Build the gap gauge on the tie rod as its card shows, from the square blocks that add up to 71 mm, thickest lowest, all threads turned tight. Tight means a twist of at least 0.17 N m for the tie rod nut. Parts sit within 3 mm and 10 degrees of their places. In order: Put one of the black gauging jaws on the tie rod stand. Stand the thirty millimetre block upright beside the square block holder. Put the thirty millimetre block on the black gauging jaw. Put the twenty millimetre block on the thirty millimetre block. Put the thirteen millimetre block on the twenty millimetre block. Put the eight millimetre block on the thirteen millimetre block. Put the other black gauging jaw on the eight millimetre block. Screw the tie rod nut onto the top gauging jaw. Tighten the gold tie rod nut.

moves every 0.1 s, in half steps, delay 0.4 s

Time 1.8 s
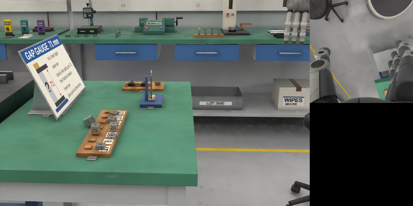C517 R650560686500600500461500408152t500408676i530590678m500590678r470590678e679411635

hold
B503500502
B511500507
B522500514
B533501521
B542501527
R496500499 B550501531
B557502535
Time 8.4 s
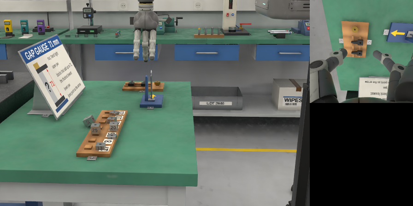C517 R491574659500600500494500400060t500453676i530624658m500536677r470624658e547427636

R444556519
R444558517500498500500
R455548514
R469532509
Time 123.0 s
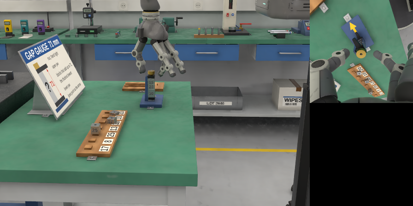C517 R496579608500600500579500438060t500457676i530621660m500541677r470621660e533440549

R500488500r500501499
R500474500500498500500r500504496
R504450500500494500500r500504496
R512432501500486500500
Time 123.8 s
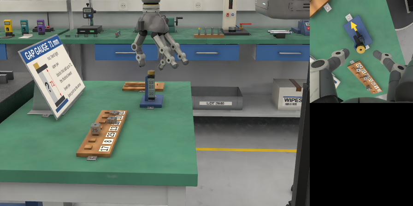C517 R498566608499600500585501447060t500457676i530625657m500541678r470622660e539432549

R524466498500462498500
R514480499500478498500
R506492500500490498500
hold
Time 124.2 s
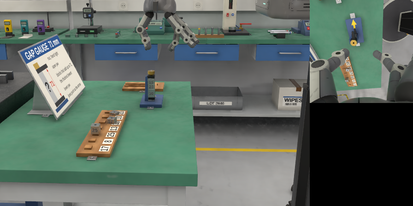C517 R506554608499600500599501485060t500457676i530625657m500541678r470622660e551415554

hold
hold
hold
hold
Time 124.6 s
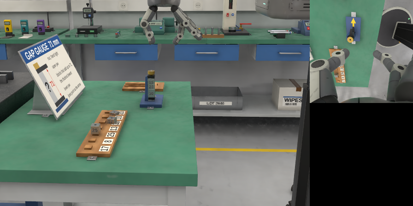C517 R507551608500600500600500495060t500457676i530625657m500541678r470622660e554412555

hold
hold
hold
hold
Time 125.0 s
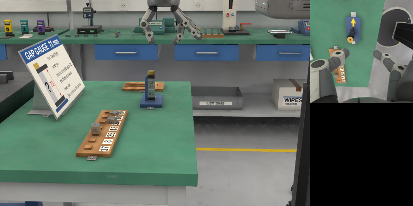C517 R507551608500600500600500495060t500457676i530625657m500541678r470622660e553412555

hold
hold
hold
hold
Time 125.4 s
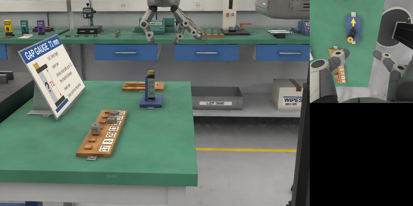C517 R507551608500600500600500495060t500457676i530625657m500541678r470622660e553412555

done
